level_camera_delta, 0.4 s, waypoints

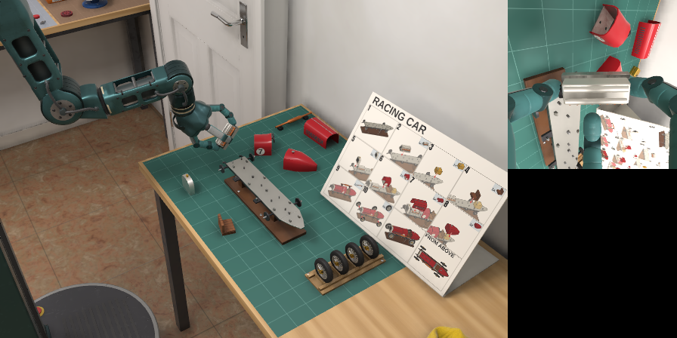R -86 867 1225, 67 71 22, 73 -68 -3, 51, tips 0 -43 152, 41 23 152, -10 6 144. Base. Camera 997, -1 62 78, 100 2 0

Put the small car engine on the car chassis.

R515498466522574529485t500526492i466484489m500500500
